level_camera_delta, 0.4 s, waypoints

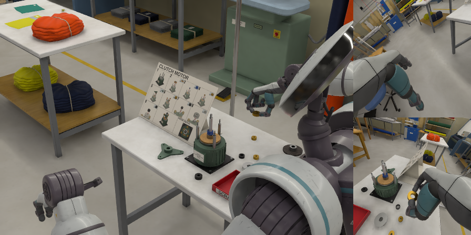R 345 959 1709, -24 94 -24, -69 1 73, 16, tips 25 33 134, 26 82 135, 9 56 79. L -349 922 982, 0 100 0, 69 0 -73, 119, tips 21 13 152, 30 -130 154, 6 -130 154. Base. Camera 1924, 0 49 87, 100 0 0

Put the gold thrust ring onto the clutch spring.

R345464466500500499485t501514494i502485494m500499501 L500500500 B500500500
